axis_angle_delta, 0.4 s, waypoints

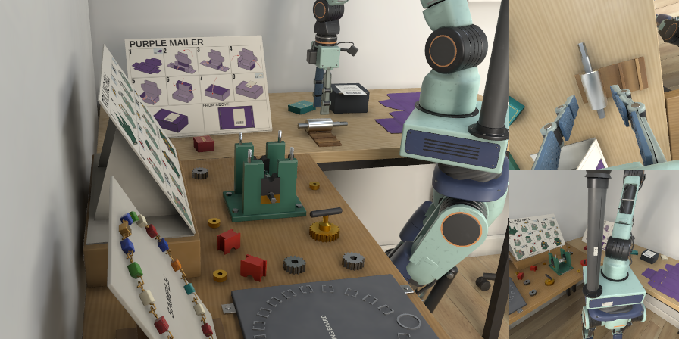R 410 -199 93, 1 -1 -100, -60 80 -1, 58. Base. Camera -116 1446 633, 37 -83 -41, -91 -42 3

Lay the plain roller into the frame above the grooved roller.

position: 0.2 0.1 -5.7; rotation: 0.84 0.54 0.00 1.1
base: 0.0 0.0 0.0
